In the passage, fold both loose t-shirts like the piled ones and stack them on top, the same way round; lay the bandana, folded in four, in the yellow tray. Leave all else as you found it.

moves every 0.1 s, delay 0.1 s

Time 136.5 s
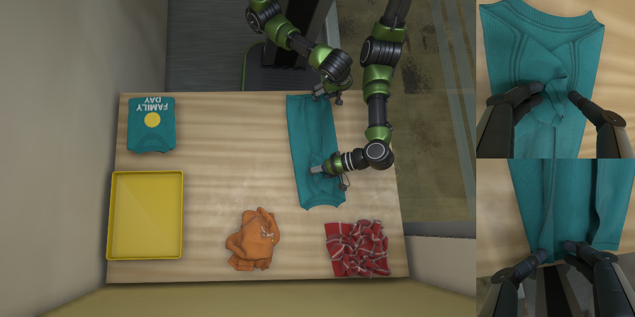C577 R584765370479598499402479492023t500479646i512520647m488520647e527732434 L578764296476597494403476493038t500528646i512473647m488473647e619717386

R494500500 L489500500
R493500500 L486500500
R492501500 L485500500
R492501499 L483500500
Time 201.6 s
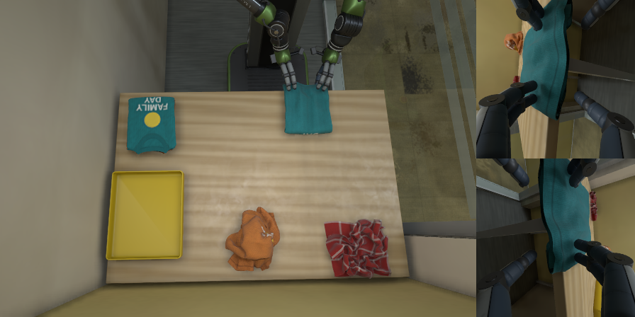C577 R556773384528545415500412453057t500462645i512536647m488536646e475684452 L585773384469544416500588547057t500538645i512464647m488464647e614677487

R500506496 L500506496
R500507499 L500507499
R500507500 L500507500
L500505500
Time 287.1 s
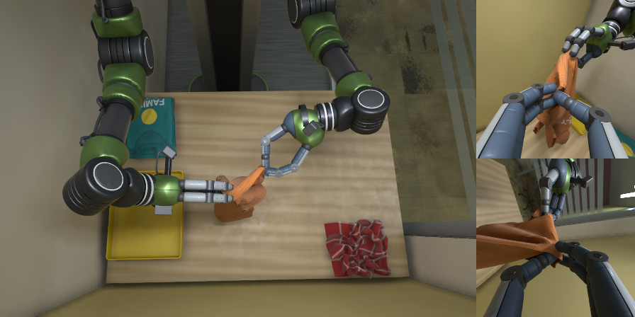C577 R497649266597524499524403491000t500495641i512508645m488509645e442652344 L520658280434528431426491567000t500505641i512493645m488494644e550666389

hold
hold
hold
hold
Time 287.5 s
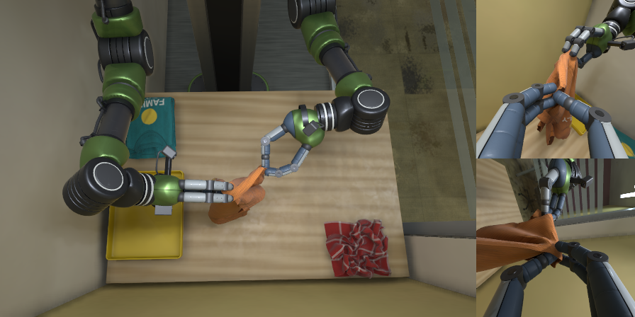C577 R497649266597524499524403491000t500495641i512508645m488509645e442652344 L520658280434528431426491567000t500505641i512493645m488494644e550666389

hold
hold
hold
hold
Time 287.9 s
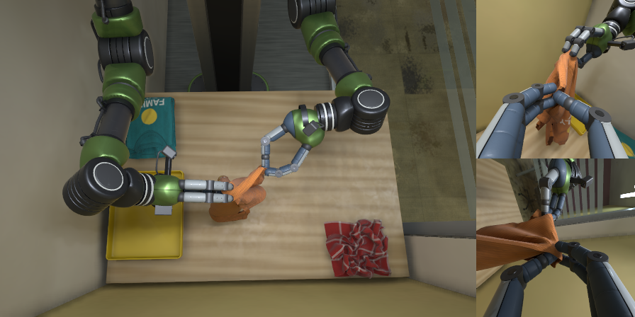C577 R497649266597524499524403491000t500495641i512508645m488509645e442652344 L520658280434528431426491567000t500505641i512493645m488494644e550666389

hold
hold
hold
hold
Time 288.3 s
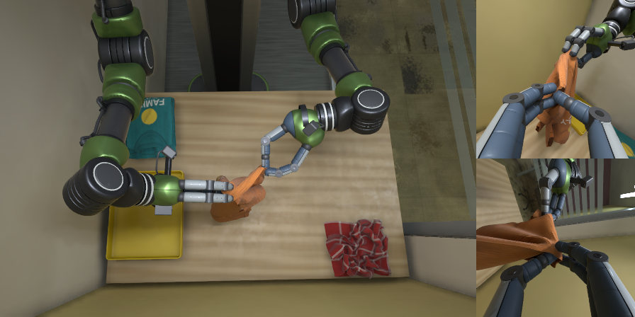C577 R497649266597524499524403491000t500495641i512508645m488509645e442652344 L520658280434528431426491567000t500505641i512493645m488494644e550666389

hold
hold
hold
hold
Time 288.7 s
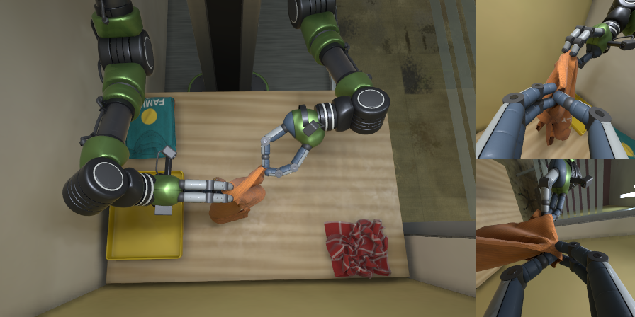C577 R497649266597524499524403491000t500495641i512508645m488509645e442652344 L520658280434528431426491567000t500505641i512493645m488494644e550666389

hold
hold
hold
hold
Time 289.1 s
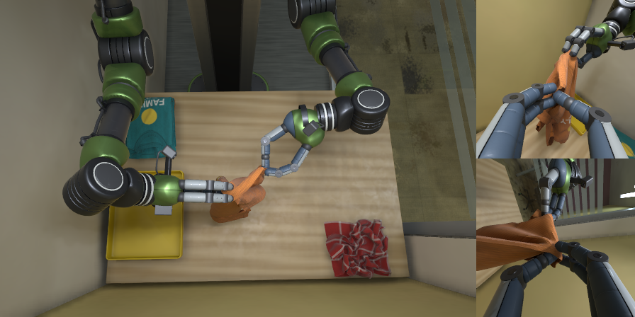C577 R497649266597524499524403491000t500495641i512508645m488509645e442652344 L520658280434528431426491567000t500505641i512493645m488494644e550666389

hold
hold
hold
L500500501498501498500
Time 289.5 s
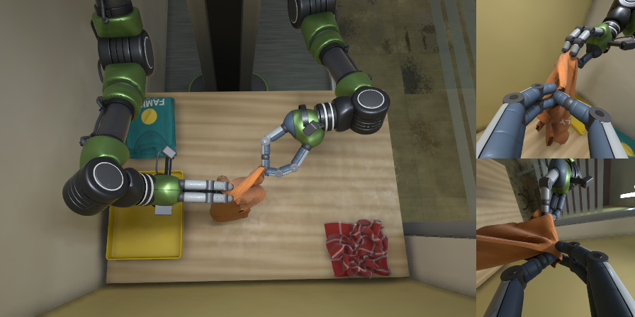C577 R497649266597524499524403491000t500495641i512508645m488509645e442652344 L520658280434528431426491567000t500505641i512493645m488494644e550666389

L501499500496501496500
L501497499494501493500
L501496499491501491500
L501495498489501489500
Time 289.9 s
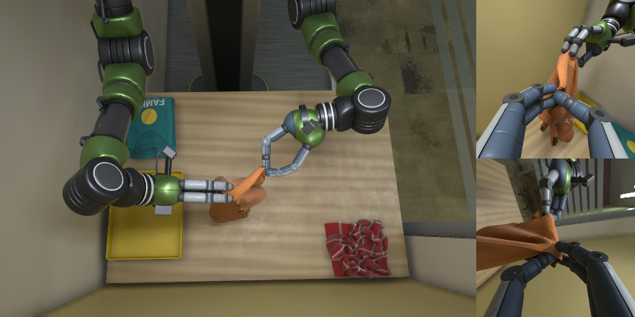C577 R497649266597524499524403491000t500495641i512508645m488509645e442652344 L520657280435528430427501568000t500505641i512493645m488494644e551666388

L501495498488501487500
L502494498487502486500
L502494498487502485500
L502494497487502485500
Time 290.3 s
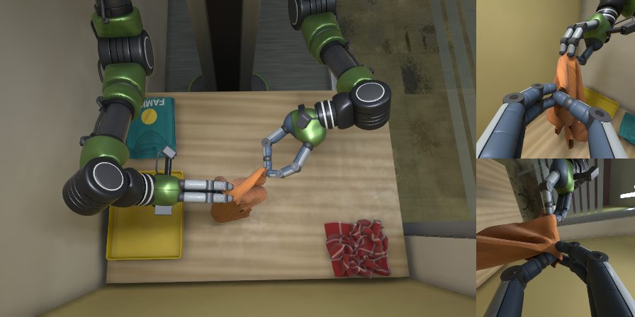C577 R497649266597524499524403491000t500495641i512508645m488509645e442652344 L521655278438527427431524568000t500505641i512493645m488495644e551666387

L501495497487501485500
L501495498487501485500
L501495498488501484500
L502494498488502484500
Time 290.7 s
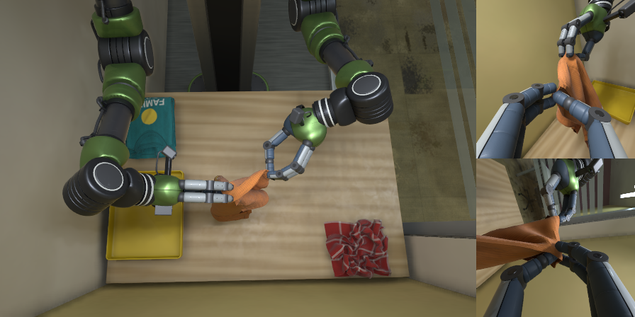C577 R497649266597524499524403491000t500495641i512508645m488509645e442652344 L521653277442527423438547563000t500505641i512493645m488495644e550666386

L502494498488502484500
L502494497488502485500
L501494497488501485500
L501494497488501484500
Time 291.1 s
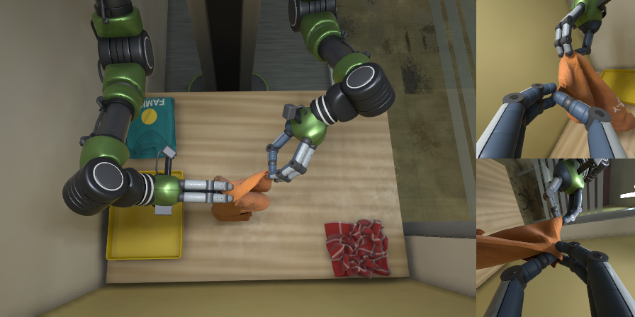C577 R497649266597524499524403491000t500495641i512508645m488509645e442652344 L522651276445527421449565557000t500505641i512493645m488495644e550666385

L501494498488501484500
L502494498488501484500
L502495498489501484500
L501495498490501485500
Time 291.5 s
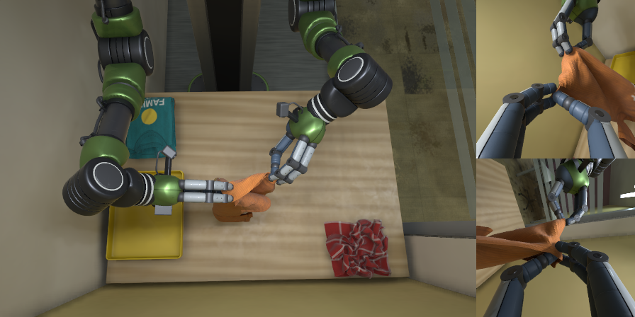C577 R497649266597524499524403491000t500495641i512508645m488509645e442652344 L523648274449525418465581547000t500504641i512493645m488495644e550666385

L501496498491501487500
L501496499493501490500t500487494
L501498500495500492500
hold
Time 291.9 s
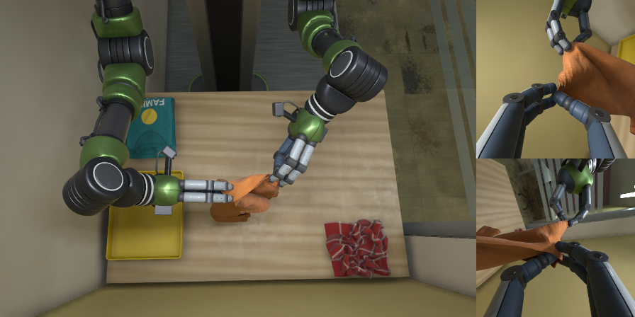C577 R497649266597524499524403491000t500495641i512508645m488509645e442652344 L523647273452525416479590538000t500504641i512493645m488495644e549666385

L500500501t500487493m500511495
Li500514493
hold
hold
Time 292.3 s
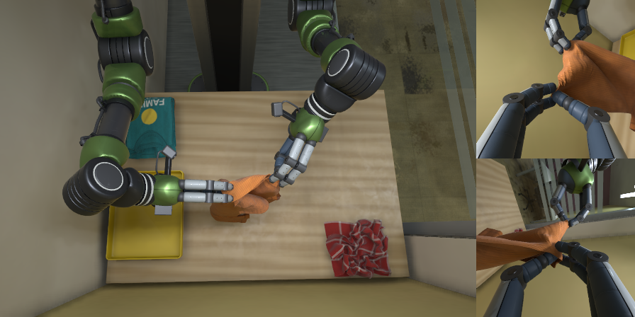C577 R497649266597524499524403491000t500495641i512508645m488509645e442652344 L523647273453525415481591537000t500504641i512493645m488494644e549666385

hold
hold
hold
hold
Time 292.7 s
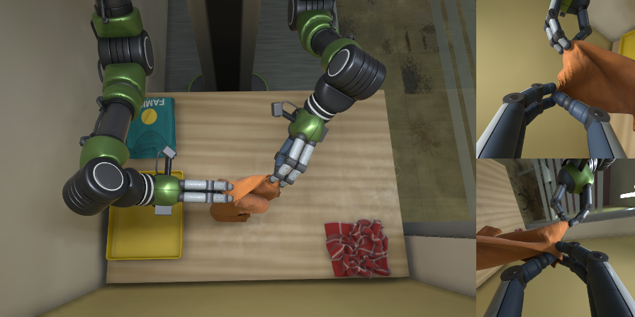C577 R497649266597524499524403491000t500495641i512508645m488509645e442652344 L523647273453525415481591537000t500504641i512493645m488494644e549666385

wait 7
Rt500511495i500488495m500488495
Rt500510495i500489495m500489495
R499501501t500506498i500493497m500493497 L499500501
R498501501t500495502i500503500m500501500
Rt500489503i500508501m500506501
R497500501t500487503i500509501m500508501
R497500501t500486503i500510501m500509501
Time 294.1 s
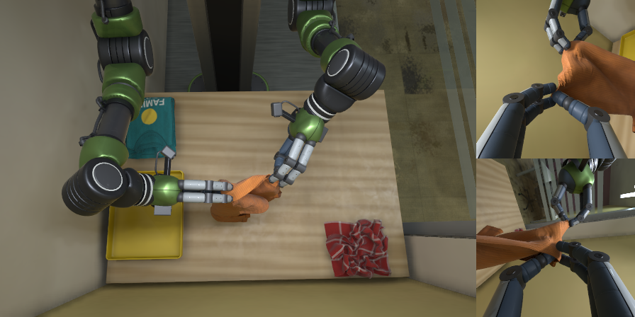C577 R497649266597524499524403491007t500488644i512512646m488512646e441652344 L523647273453525415481591537000t500504641i512493645m488494644e549666385

R497500501t500492502i500506501 L500501501499500500500
R497500501t500495500i500506500m500506500
R497500501t500497499i500505500m500505500
R497500502 L499500502
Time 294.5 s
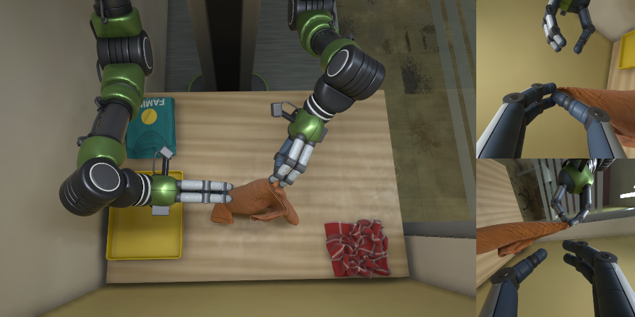C577 R495649266597524499524403491026t500478646i512520647m488520646e441652344 L523647273453524415481591536000t500504641i512493645m488494644e549666385

R497501502t500498500m500503500
R496501502
R496501501500501500500i500501500m500501500
R496501502501502500500 L501499502499500499500
